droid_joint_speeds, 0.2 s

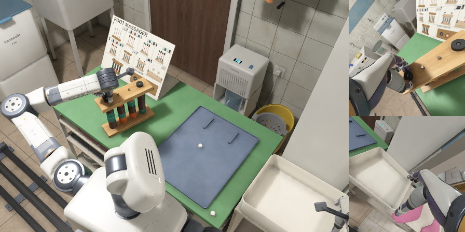R joints -32 69 75 117 86 -98 7, 355 -518 271, 0 0 -100, 100 0 0, 96, tips 15 -12 123, 21 106 124, 4 106 125, -13 107 122, -28 104 102. L joints 107 74 -94 119 63 -107 100, 478 422 216, 1 0 -100, -45 -89 0, 33, tips 15 -23 124, 24 -71 125, 6 -71 125, -10 -40 66, -22 -39 59. Torso joints 672. Base. Camera -203 -269 1186, 57 31 -76, 48 -88 0

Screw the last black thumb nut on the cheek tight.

[0.00, 0.00, -0.01, -0.01, 0.00, 0.01, 0.00, 0.00, 0.000, 0.000, 0.000, 0.000, 0.000, 0.000, 0.000, 0.000, 0.000, 0.000, 0.000, 0.000, 0.000, 0.000, 0.000, -0.02, -0.05, 0.02, -0.04, 0.02, -0.09, 0.16, 0.65, 0.000, 0.000, 0.000, 0.000, 0.000, 0.000, 0.000, 0.000, 0.000, 0.000, 0.000, 0.000, 0.000, 0.000, 0.000, 0.000, 0.000, 0.000, 0.00]
